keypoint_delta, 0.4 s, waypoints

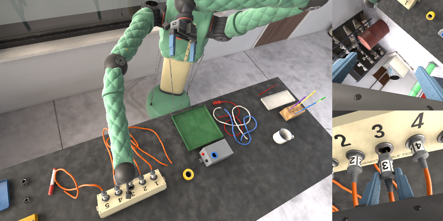R -82 1013 173, -2 100 4, -91 0 -41, 27. L 124 511 556, 2 55 -84, 77 52 36, 110. Camera 1986, 10 86 50, 99 -11 0

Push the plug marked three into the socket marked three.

R499500499475500489525500512 L498500500503502502496498499
